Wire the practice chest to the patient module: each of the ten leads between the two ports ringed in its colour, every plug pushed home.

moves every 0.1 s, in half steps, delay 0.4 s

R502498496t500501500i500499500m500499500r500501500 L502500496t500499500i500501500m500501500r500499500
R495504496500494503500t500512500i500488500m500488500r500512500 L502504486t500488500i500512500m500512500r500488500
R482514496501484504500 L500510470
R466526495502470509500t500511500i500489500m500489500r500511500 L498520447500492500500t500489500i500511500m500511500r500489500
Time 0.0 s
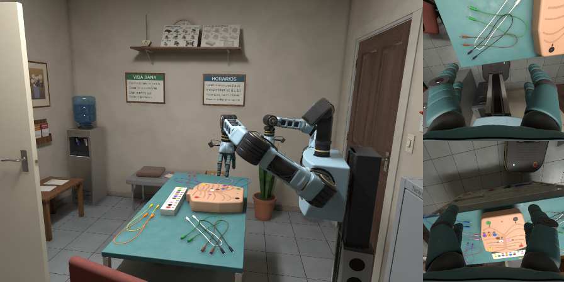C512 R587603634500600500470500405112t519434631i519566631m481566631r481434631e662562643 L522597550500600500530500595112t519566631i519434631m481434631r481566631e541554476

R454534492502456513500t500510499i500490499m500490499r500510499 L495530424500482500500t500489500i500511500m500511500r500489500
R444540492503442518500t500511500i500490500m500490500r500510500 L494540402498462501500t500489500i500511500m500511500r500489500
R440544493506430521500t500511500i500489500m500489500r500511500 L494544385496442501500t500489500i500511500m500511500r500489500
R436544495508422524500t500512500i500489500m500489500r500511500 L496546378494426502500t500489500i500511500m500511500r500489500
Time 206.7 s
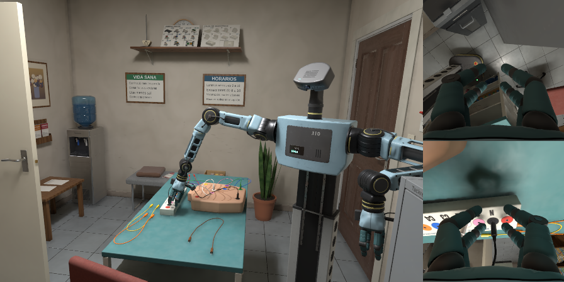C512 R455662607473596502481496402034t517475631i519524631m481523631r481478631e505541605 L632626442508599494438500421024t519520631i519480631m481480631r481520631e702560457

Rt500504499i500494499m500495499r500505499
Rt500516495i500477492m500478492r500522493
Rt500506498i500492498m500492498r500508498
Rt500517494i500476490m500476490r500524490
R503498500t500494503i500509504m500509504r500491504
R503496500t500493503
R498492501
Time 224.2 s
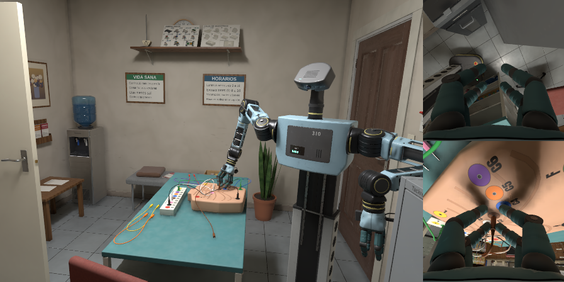C512 R522653654464590475568507427017t518483631i519517631m481511630r481488631e558532651 L632626442508599494438500421024t519520631i519480631m481480631r481520631e702560457

R495480496517500482500m500505500r500496500
R496486495512500486500
hold
Rm500502500
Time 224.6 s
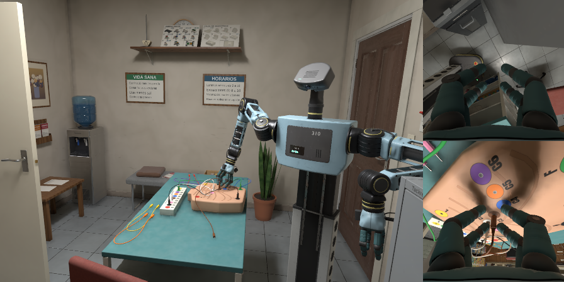C512 R522652654467592478568506427023t518480631i519520631m481514630r481484631e556529649 L632626442508599494438500421024t519520631i519480631m481480631r481520631e702560457

hold
hold
R503500500t500503500i500497500m500492500r500508499
Rm500486498r500515497
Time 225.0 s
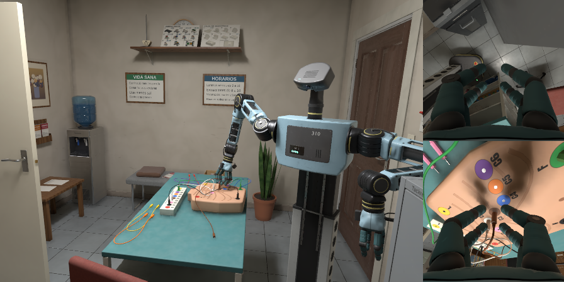C512 R521649654476596486568506427023t518480631i519520631m481518630r481481632e550523645 L632626442508599494438500421024t519520631i519480631m481480631r481520631e702560457

Rr500515496
Rm500489497r500511497
Rm500490497r500509497
Rm500485494r500514494
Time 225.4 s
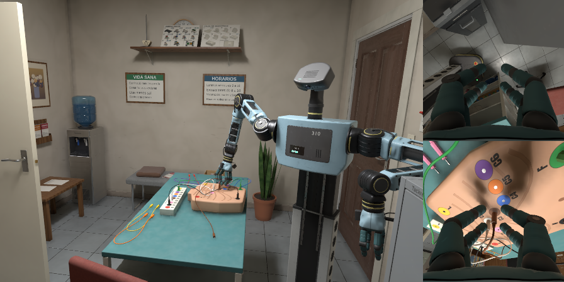C512 R522649654476596485568506427022t518481631i519519631m481518631r481481631e550523645 L632626442508599494438500421024t519520631i519480631m481480631r481520631e702560457

Rm500484493r500516493
Rm500483491r500518491
Rm500481490r500519490
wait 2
R498506501
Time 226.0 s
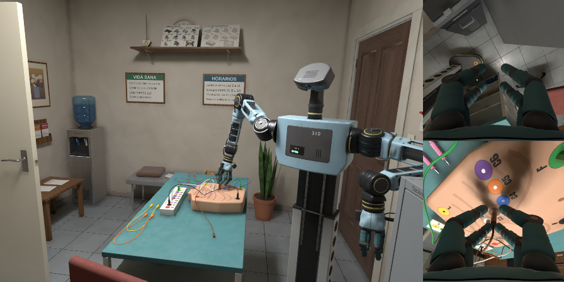C512 R522649654476596485568506427017t518483631i519517631m481508630r481491630e550523645 L632626442508599494438500421024t519520631i519480631m481480631r481520631e702560457

R498512501
R498518501
R497522502
R498524504
R498524504
R498522504502500499500m500492497r500510496
Rm500489495r500516493
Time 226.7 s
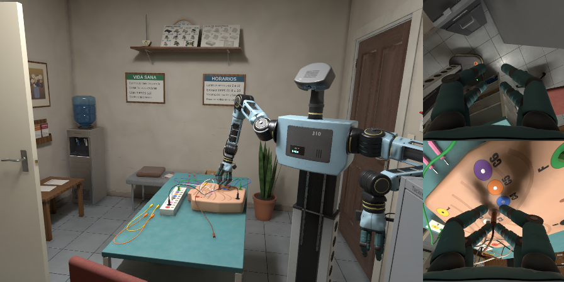C512 R522650654475596485569506427017t518483631i519517631m481508630r481491630e550525645 L632626442508599494438500421024t519520631i519480631m481480631r481520631e702560457

R498518507m500486494
Rr500517492
Rm500486495
Rm500487496r500518491
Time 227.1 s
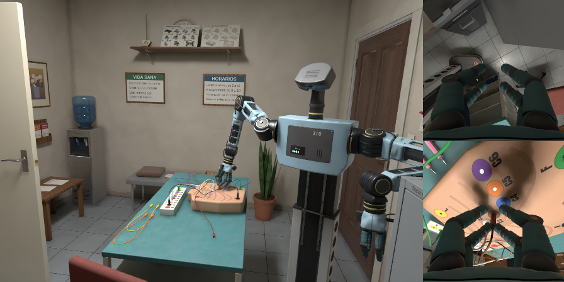C512 R522652653475596485569507427017t518483631i519517631m481507629r481490630e550527646 L632627441508600494438500421024t519520631i519480631m481480631r481520631e702560457

hold
hold
R496520505
hold
R496522505
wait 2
Rt500497500i500503500m500514502r500489502 L511502504500494493500
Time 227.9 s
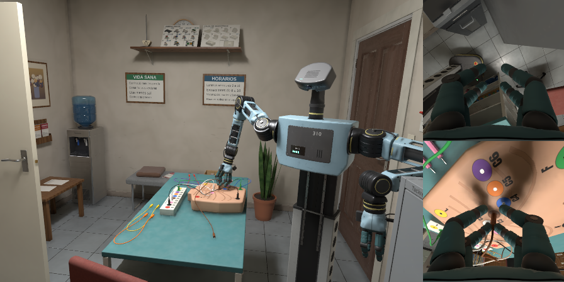C512 R521652653474595484569507428017t518483631i519517631m481507629r481491630e550527647 L632627441508600494438500421024t519520631i519480631m481480631r481520631e702560457

Rm500516502r500487502 L525508504499488486500
Rm500519503r500485502 L540512503499478476500
R498508504 L547516500499472468500
R504486505i500501501m500502501r500498500 L552518496498470464500
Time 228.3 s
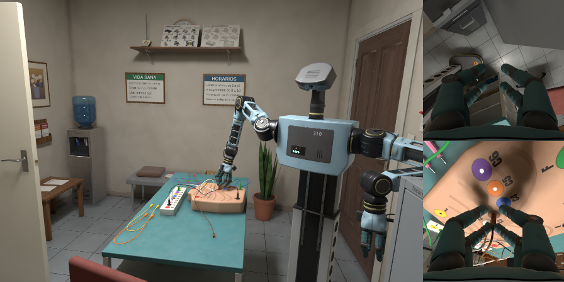C512 R521652653474595484569507428017t518483631i519517631m481507629r481490629e550527647 L633627441508600494438500421024t519520631i519480631m481480631r481520631e702560457

R510466510m500497500r500502500 L551518495497472465500
R515436514503494500500r500504500 L546516495496478471500
R512420509506486501500m500497500 L540516497498482477500
R480428473508476501500 L527512500499490486500
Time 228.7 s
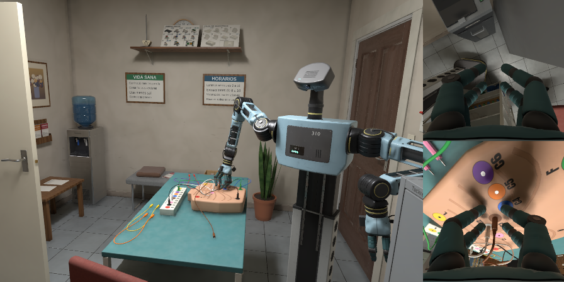C512 R521654654476596485569506427023t518480631i519520630m481524631r481477631e549528647 L640629441524597496450509414024t519520631i519480631m481480631r481520631e701561457

R440448430511466502500
R410468400514458502500
R399478388516452501500
R398484387517448500500
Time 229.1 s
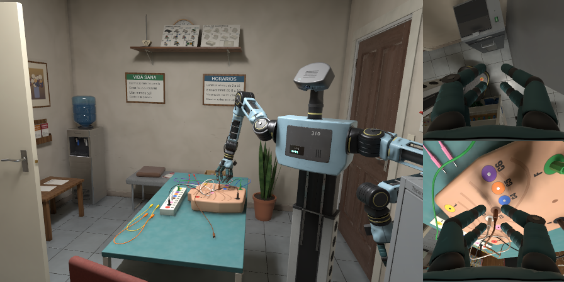C512 R523643656476596487572508431024t518480631i519520631m481521631r481480631e550520643 L648632441540592499465514408024t519520631i519480631m481480631r481520631e699562455

R400484385517446500500
R401480384518444501500
R410476380517440500500
R446474371516438498500
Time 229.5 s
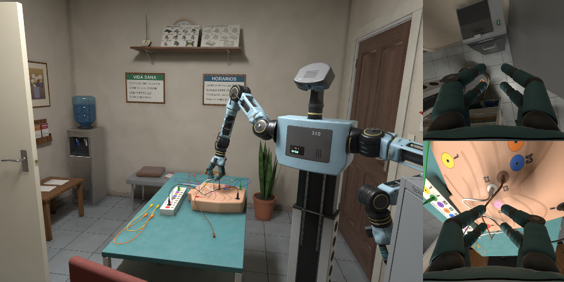C512 R510637642479597489585513449024t518480631i519520631m481520631r481480631e542512633 L649632441542591499466515407024t519520631i519480631m481480631r481520631e698563455

R486474368516438498500
R513482390512450499500
R521490422509464498500e500484450
R517496445503476498500e504492482 L504498502
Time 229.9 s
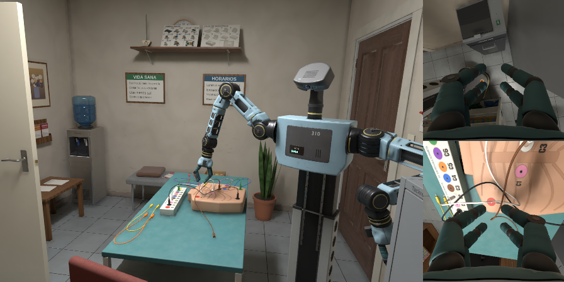C512 R492634621483598495597516483024t518480631i519520631m481520631r481480631e527508615 L649632441542591499465515407024t519520631i519480631m481480631r481520631e698563455

R513498453503478498500e503496498
R510498453503480498500e504498502
R512498449506478498500e501498502
R519498421508468497500e497500492
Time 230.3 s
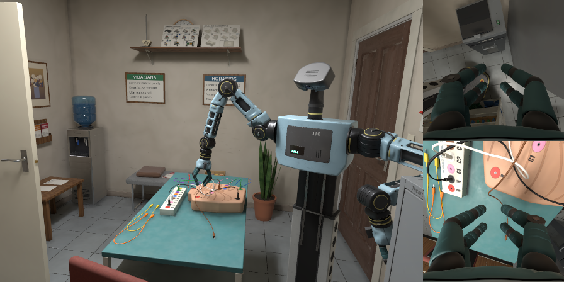C512 R491631601486599499598514515024t518480631i519520631m481520631r481480631e524504598 L649632440542591499465515407024t519520631i519480631m481480631r481520631e699563455

R526498388509454496500e490506483
R536498364511446494500e479520488
R537500355512446493500e464538509
R535498359511450494500e450558523
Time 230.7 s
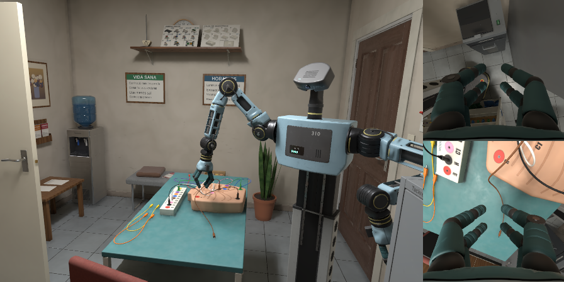C512 R494631591488599500595511531024t518480631i519520631m481520631r481480631e524504597 L649632441542591499466515407024t519520631i519480631m481480631r481520631e699563455

R532498369508458494500e442574519
R528498387505466496500e447570499
R525500404502472496500e457560482
R521500424502480496500e468546477
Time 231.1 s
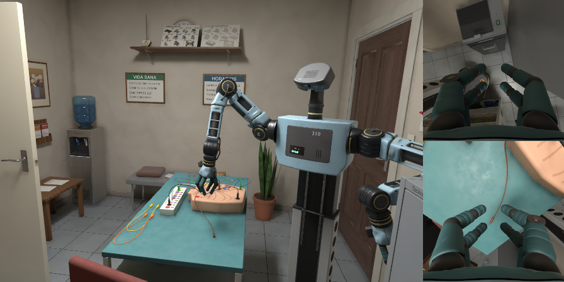C512 R500631567491600505580504559024t518480631i519520631m481520631r481480631e521506594 L649632440542591499465515407024t519520631i519480631m481480631r481520631e699563455

R520500443502486496500e478532474
R513500468500492497500e488518481
R508500487e496506491
hold
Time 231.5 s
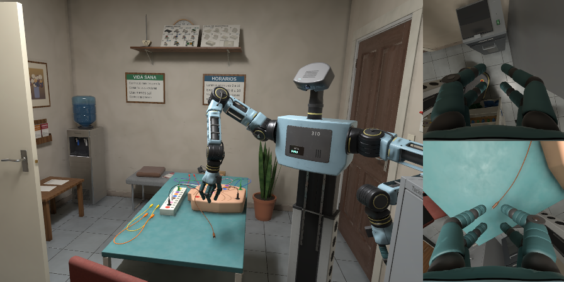C512 R504630547492599507566500575024t518480631i519520631m481520631r481480631e512517595 L649632441542591499465515407024t519520631i519480631m481480631r481520631e699563455

hold
hold
hold
B499499493
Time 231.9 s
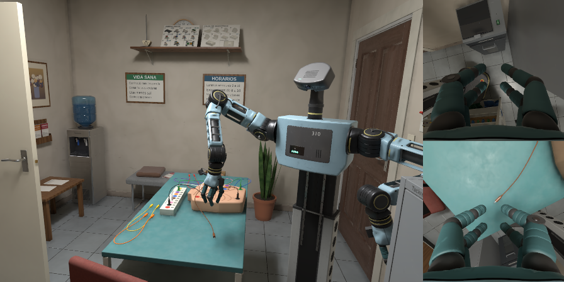C512 R506630541493599508563498578024t518480631i519520631m481520631r481480631e510521591 L649632440542591499465515407024t519520631i519480631m481480631r481520631e699563455

B496496481
B493493466
B490491452
L499496508497500500500 B487489441
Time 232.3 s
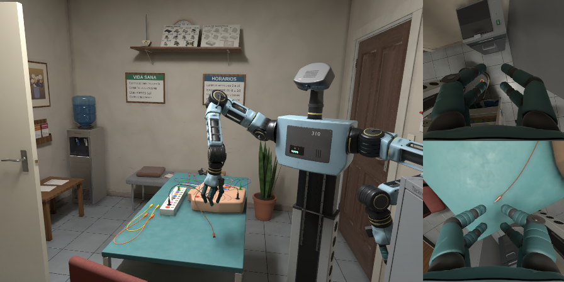C512 R506630541493599508563498578024t518480631i519520631m481520631r481480631e510521591 L649632440542591499465515407024t519520631i519480631m481480631r481520631e699563455

B486488433
B485487428
B484486426
B484486428
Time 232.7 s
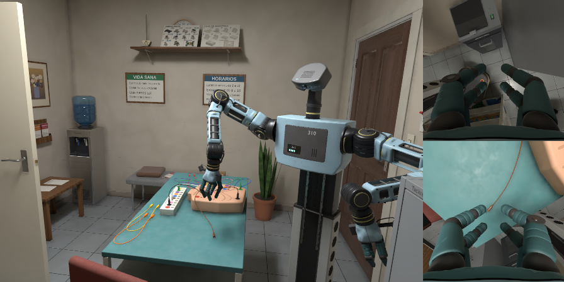C512 R504630559494599508571498570024t518480631i519520631m481520631r481480631e512521605 L635632443541591495455515412024t519520631i519480631m481480631r481520631e688563453

B486488433
B488490441
B490491452
R502498496 B493493465
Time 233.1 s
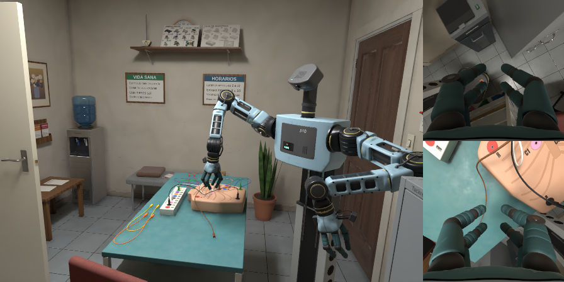C512 R505630590496599509583498556024t518480631i519520631m481520631r481480631e524521637 L612632451540591486440514422024t519520631i519480631m481480631r481520631e664563451

B496496479
B498498490
B499497489
L502500499 B498494476
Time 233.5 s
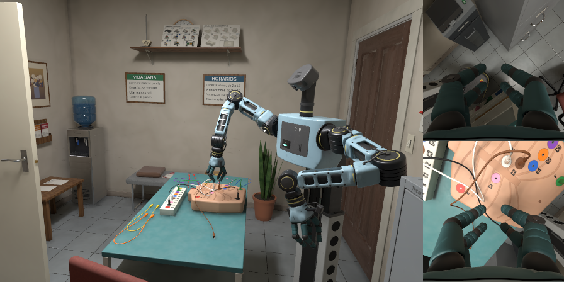C512 R513630620498600509592498539024t518480631i519520631m481520631r481480631e538521661 L591632465536591479426514435024t519520631i519480631m481480631r481520631e643563453

B497490460
B495486447
B494483437
B493481430
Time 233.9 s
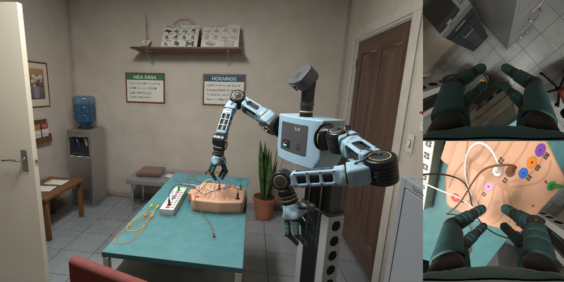C512 R514630625498599510593498536024t518480631i519520631m481520631r481480631e542521667 L587632467535591478423514437024t519520631i519480631m481480631r481520631e637563455

B493480427
B493480427
B493482430
B494483435
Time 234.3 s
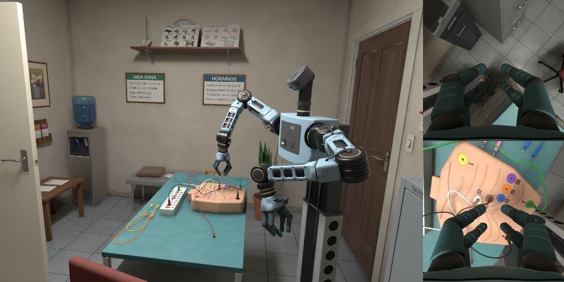C512 R521630648500599510598498522024t518480631i519520631m481520631r481480631e556521685 L570632480532591473415514449024t519520631i519480631m481480631r481520631e618563461

B495486444
B496488457
B497492471
B499496485
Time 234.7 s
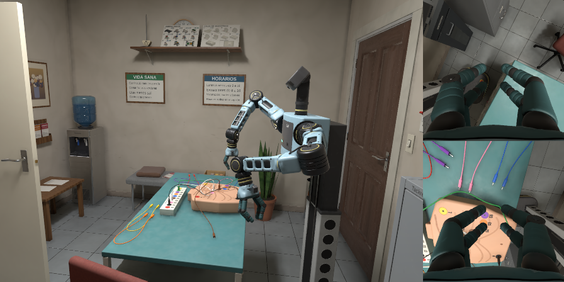C512 R540631682502600510600498498024t518480631i519520631m481520631r481480631e579521707 L547632508524591466405514471024t519520631i519480631m481480631r481520631e592563475

B500498491
B501496485
B502492470
B503488455
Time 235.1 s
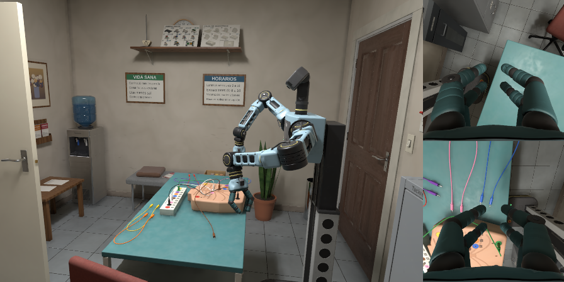C512 R552631697503600509599498486024t518480631i519520631m481520631r481480631e596521719 L539632523520591463403514482024t519520631i519480631m481480631r481520631e578563487

B503484443
B503482434
B503480428
B503480426
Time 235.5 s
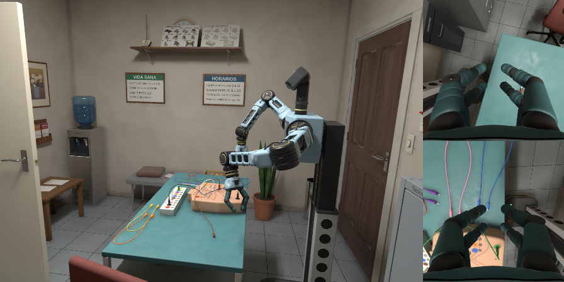C512 R558630702504599510598498480024t518480631i519520631m481520631r481480631e602521722 L534633530518591463402515488024t519520631i519480631m481480631r481520631e572563492

B504480427
B504481431
B503483438
B502486449
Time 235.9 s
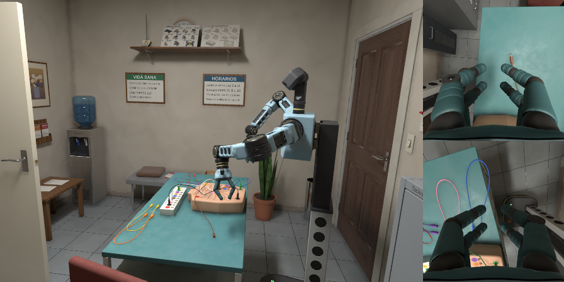C512 R579630725505599508592498461024t518480631i519520631m481520631r481480631e625521734 L521632560510591459401514508024t519520631i519480631m481480631r481520631e552563513

B502490461
B501493475
B501497489
hold
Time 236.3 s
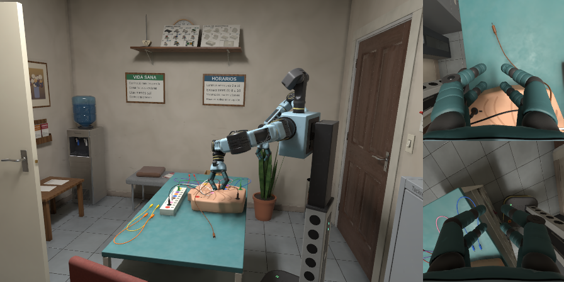C512 R604631741507600507583498444024t518480631i519520631m481520631r481480631e651521741 L515632591502591458405515527024t519520631i519480631m481480631r481520631e535563540

hold
hold
hold
hold
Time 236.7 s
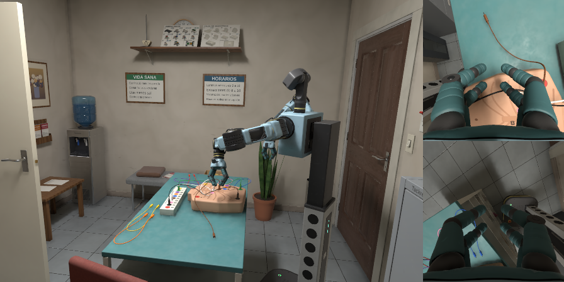C512 R613630745507600507579498439024t518480631i519520631m481520631r481480631e663521742 L514632601499591458407514533024t519520631i519480631m481480631r481520631e530563551

L502498483498498501500
L497498462494496502500
L495498436487492502500
L492498416482486503500
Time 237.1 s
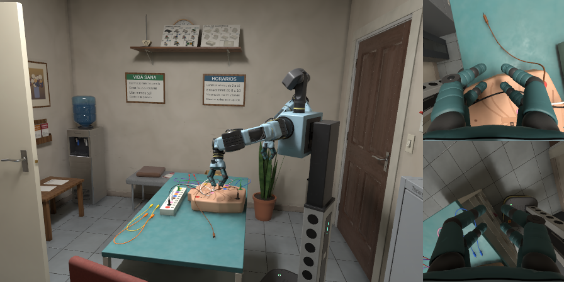C512 R612630745508599507579498439024t518480631i519520631m481520631r481480631e662521742 L514632600499591458407514533024t519520631i519480631m481480631r481520631e530563551

L491500394475482506500
L491502377467478510500
L491512367460474513500
L491528367456472515500
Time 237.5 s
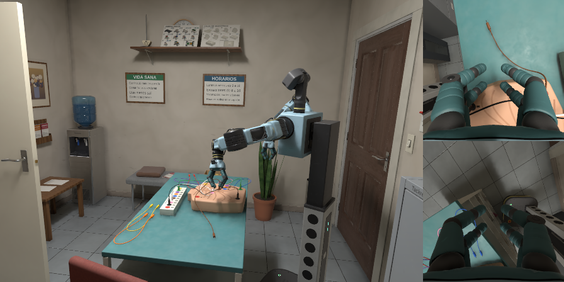C512 R612630745507599507579498439024t518480631i519520631m481520631r481480631e662521742 L513632595499589455406515530024t519520631i519480631m481480631r481520631e531562548

L490556380455474516500
L492582399458476517500
L495598424462482516500
L497600445469486516500
